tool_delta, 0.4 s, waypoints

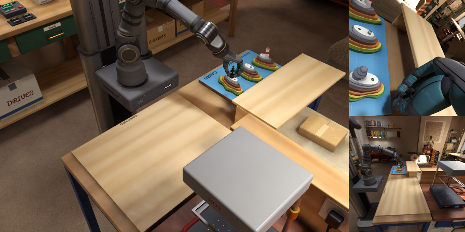R 208 781 1060, 0 100 0, 100 0 1, 11, tips 13 28 104, 18 50 105, 4 52 105. Base. Camera 916, -2 69 73, 100 2 0

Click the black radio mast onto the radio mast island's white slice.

R596575507500500459489t500511497i499495498m500495498 B500500500
